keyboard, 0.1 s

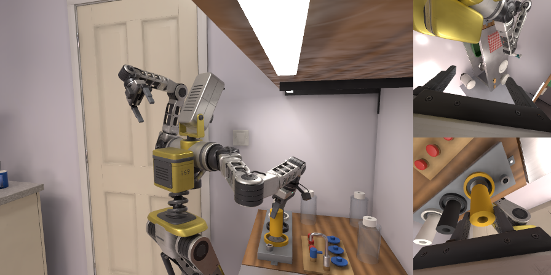R 270 437 1047, -27 94 22, -62 0 -78, 49. L -249 27 1130, 45 76 -46, 51 -64 -57, 110. Base. Camera 586, 0 12 99, 100 2 0

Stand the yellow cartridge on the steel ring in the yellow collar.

R> f6 x6
